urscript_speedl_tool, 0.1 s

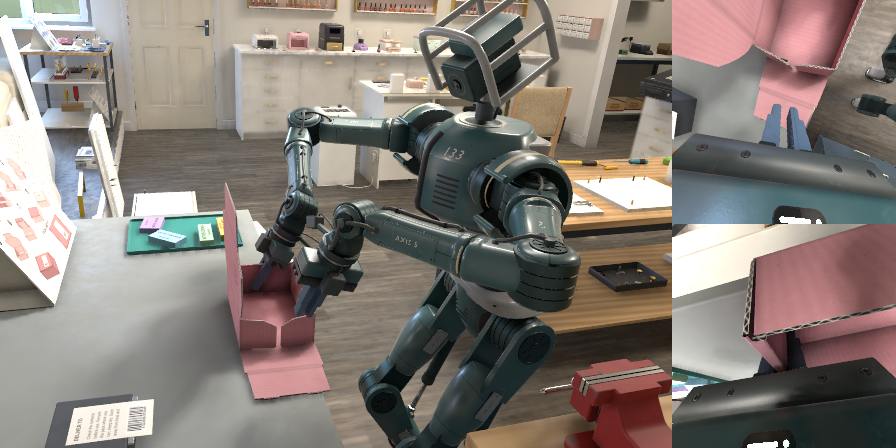R -152 659 1176, -48 87 -14, 27 -1 -96, 9. L -27 549 895, -38 91 14, 88 31 36, 10. Base. Camera 688, 2 39 92, 100 -5 0

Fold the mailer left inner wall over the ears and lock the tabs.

speedl(in_tool([0.000, 0.000, 0.000, 0.00, 0.00, 0.00]), a=5) # right
rq_move(235) # right
speedl(in_tool([-0.055, 0.001, -0.004, -0.37, 0.01, -1.12]), a=5) # left
rq_move(231) # left
set_base([0.000, 0.000, 0.00])
